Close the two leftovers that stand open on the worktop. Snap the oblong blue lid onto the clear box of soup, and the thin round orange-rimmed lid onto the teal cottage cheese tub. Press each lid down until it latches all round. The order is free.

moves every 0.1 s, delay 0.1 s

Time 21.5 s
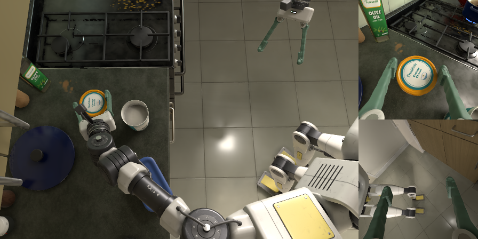C574 R586727366481566427418530549124e666698450 L428735329466555576591501541096e515675228

L515469466502495501500e517492453
L515471465502495500500e518496456
L514476469502496500500
L512481473502497501500
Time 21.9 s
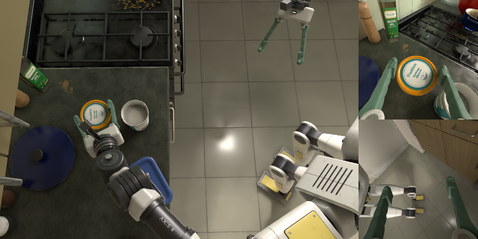C574 R586727366481566427418530549124e666698450 L434722315459552575588501548096e522670208

L508487480501497501500
L505492487
L503497494
hold
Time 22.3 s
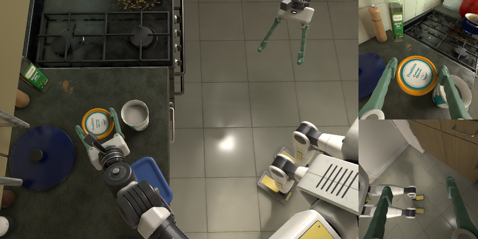C574 R586727366481566427418530549124e666698450 L437717307456551574586501551096e527672198

hold
L499500500
L500500500500499500500
L505500502
L512500505501498500500
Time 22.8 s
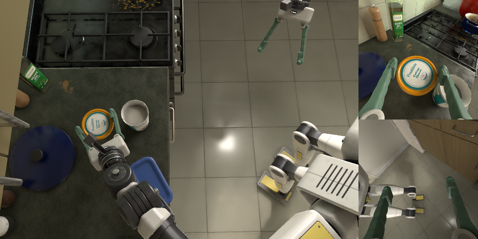C574 R586727366481566427418530549124e666698450 L437717307456551574586501551096e528672197

L520501508502497500500
L527502511502496501500
L534504514502495501500
L538506515502495501500
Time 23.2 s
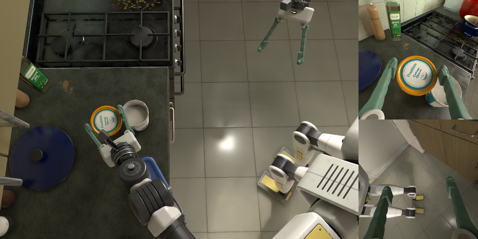C574 R586727366481566427418530549124e666698450 L447718311451549572583501556096e530674193

L537507515502495501500
L532509513501496501500
L523511509501497500500
L515512506501498500500
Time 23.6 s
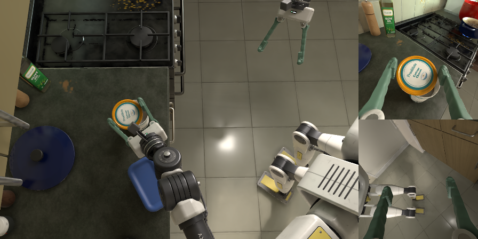C574 R586727366481566427418530549124e666698450 L462721317445546570579501562096e531675192

L507511503
L501510502
L498507502
L498505502
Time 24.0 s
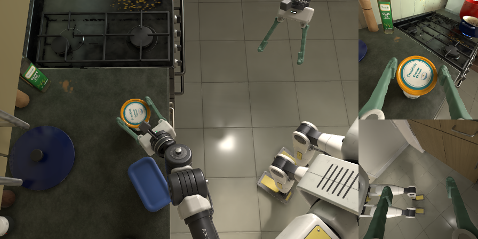C574 R586727366481566427418530549124e666698450 L464726318444546569578500563096e530676192

L498502503e498503502
L498501503
L498501503499500499500
L498500503
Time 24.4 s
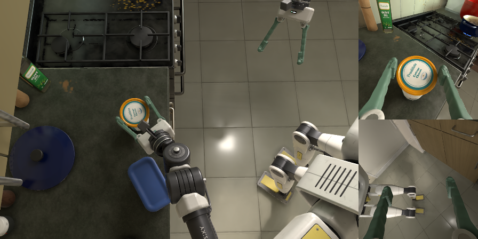C574 R586727366481566427418530549124e666698450 L464726319444546569578500563096e529676193

L498501502497500498500
L498502502496500497500
L498503502495499496500
L499504501495499496500
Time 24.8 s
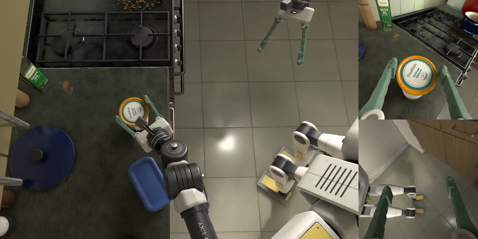C574 R586727366481566427418530549124e666698450 L463727320446550567578500563096e528674196

L499504500496500497500
L500504500496500497500
L500503500
hold
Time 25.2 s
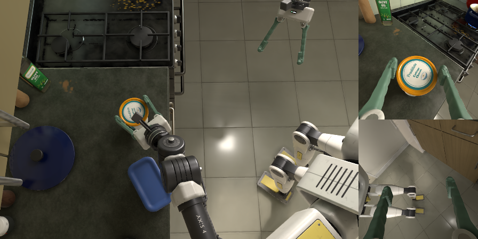C574 R586727366481566427418530549124e666698450 L463728320448557564578500563096e526670200

hold
L500502500500500500510
L500502500499500500509
L500502500
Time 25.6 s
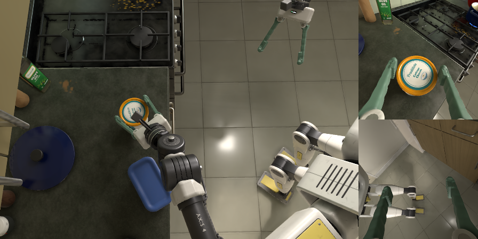C574 R586727366481566427418530549124e666698450 L463729320448558563577500563100e526670200

hold
L500497500
L500491500
L500488500
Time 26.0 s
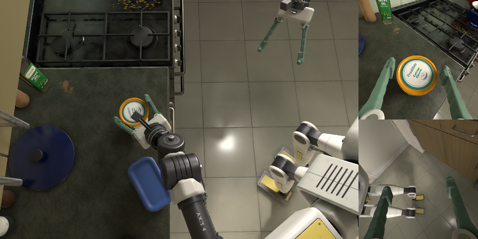C574 R586727366481566427418530549124e666698450 L463728320448558563577501563105e526669201

L500490500
L500494500
hold
hold
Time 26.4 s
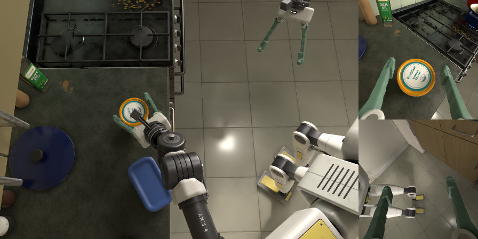C574 R586727366481566427418530549124e666698450 L463724320448558563577501563105e527668200

L500500500501500499462
hold
L499500499500500500500
hold
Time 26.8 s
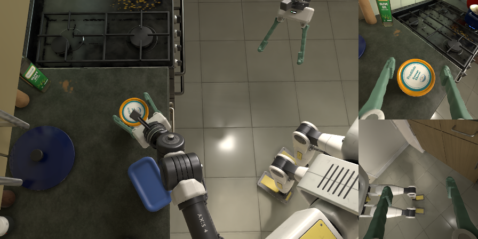C574 R586727366481566427418530549124e666698450 L463724320449558563577499563105e527668200

L500500500
hold
hold
hold
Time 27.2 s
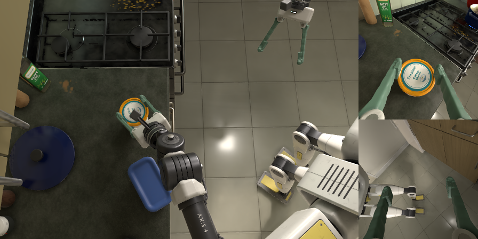C574 R586727366481566427418530549124e666698450 L462724320449558563577500563069e527668200

hold
L500503500
L500507500
L500512500
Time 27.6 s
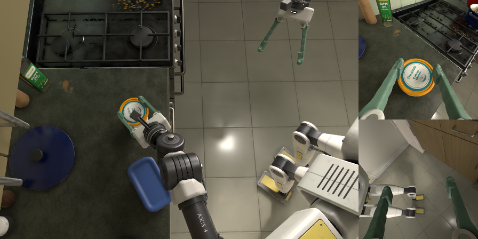C574 R586727366481566427418530549124e666698450 L463725320449558563577500563067e527668200

L500514500
L500520499
L500527499
L500533499
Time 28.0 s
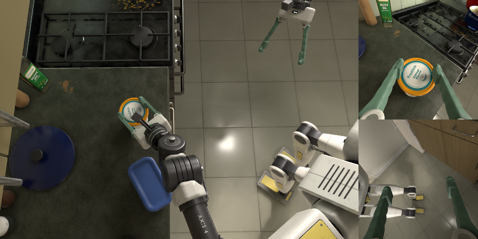C574 R587726366480566427418530549124e666698450 L463726320447555564577500563067e527669200

L500538499
L500538500
hold
hold
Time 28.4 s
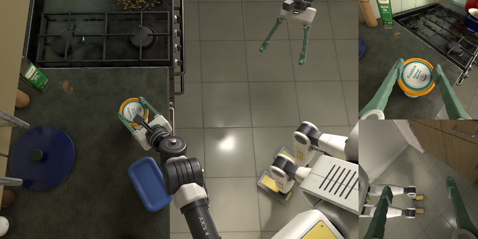C574 R588726366480566427418530549124e666698450 L463726320446553565577500564067e527671199

L500526500
L500514500
L500501500
L501487500e500495502
